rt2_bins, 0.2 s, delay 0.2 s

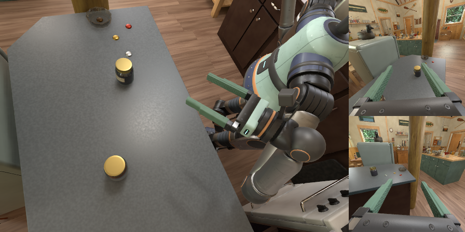R 365 -334 1149, 89 43 -17, 42 -91 -9, 80. L 347 383 1276, 95 -23 -21, -24 -97 -4, 80. Camera 373 647 1633, 1 -44 -90, -91 -38 17

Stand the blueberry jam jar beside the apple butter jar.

0 128 128 128 128 128 128 0 135 125 122 141 146 151 0
